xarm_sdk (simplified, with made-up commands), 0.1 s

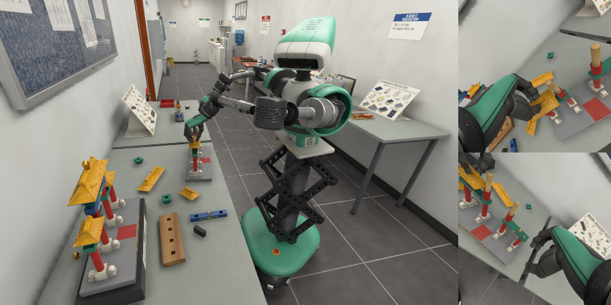R 421 -296 224, 0 0 -100, 100 9 0, 34, tips 15 22 125, 24 72 125, 7 71 125, -10 40 66, -21 39 59. L 526 -27 209, 3 1 -100, -98 18 -2, 7, tips 15 -36 124, 23 -58 125, 6 -57 125, -10 -43 56, -22 -42 51. Base. Camera 584 909 672, -21 -84 -50, -98 22 3
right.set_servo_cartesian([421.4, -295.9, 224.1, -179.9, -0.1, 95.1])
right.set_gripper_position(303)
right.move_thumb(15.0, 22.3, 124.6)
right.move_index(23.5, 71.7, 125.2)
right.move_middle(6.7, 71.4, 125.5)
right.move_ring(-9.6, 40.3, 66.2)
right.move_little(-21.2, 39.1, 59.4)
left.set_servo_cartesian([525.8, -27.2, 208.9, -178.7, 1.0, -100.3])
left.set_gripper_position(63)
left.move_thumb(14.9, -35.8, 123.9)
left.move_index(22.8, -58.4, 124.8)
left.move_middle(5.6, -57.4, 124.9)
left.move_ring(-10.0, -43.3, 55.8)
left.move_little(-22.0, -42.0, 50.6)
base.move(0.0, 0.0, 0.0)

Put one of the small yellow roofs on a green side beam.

right.set_servo_cartesian([421.3, -295.8, 224.2, -179.9, -0.1, 95.1])
right.set_gripper_position(300)
right.move_thumb(15.2, 22.1, 123.9)
right.move_ring(-9.6, 40.3, 65.9)
right.move_little(-20.9, 39.1, 59.0)
left.set_servo_cartesian([526.4, -27.4, 206.6, -178.6, 0.7, -100.3])
left.set_gripper_position(0)
left.move_thumb(15.4, -50.9, 118.8)
left.move_index(22.4, -52.0, 122.5)
left.move_middle(5.8, -50.0, 121.4)
left.move_ring(-10.3, -42.7, 56.0)
left.move_little(-21.5, -41.6, 51.0)
base.move(0.1, 0.0, 0.0)
